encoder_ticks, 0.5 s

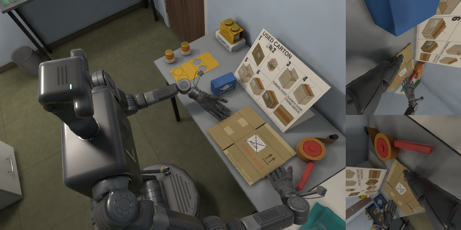R joints 48 24 -35 42 101 -73 63, 582 -146 117, -7 100 4, 37 6 -93, 31, tips 55 104 75, 27 144 97, 6 156 99, -16 148 94, -40 120 88. L joints 2 19 1 90 87 -52 87, 491 172 117, 46 -82 33, -43 12 89, 31, tips 55 -104 74, 27 -144 97, 6 -156 98, -15 -149 93, -39 -121 88. Torso joints 358. Base. Camera 224 -385 1123, 2 51 -86, 95 -27 -14
2594,2324,1645,2525,3195,1215,2767,31,55,104,75,27,144,97,6,156,99,-16,148,94,-40,120,88,2073,2259,2055,3073,3035,1451,3041,31,55,-104,74,27,-144,97,6,-156,98,-15,-149,93,-39,-121,88,358,0,0,2048

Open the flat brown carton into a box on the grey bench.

2596,2300,1683,2484,3256,1167,2754,29,55,104,75,27,144,96,3,153,101,-20,145,96,-40,122,85,2078,2228,2080,3050,3126,1426,2988,18,55,-104,74,27,-144,96,2,-152,103,-21,-144,98,-40,-123,85,358,0,0,2048
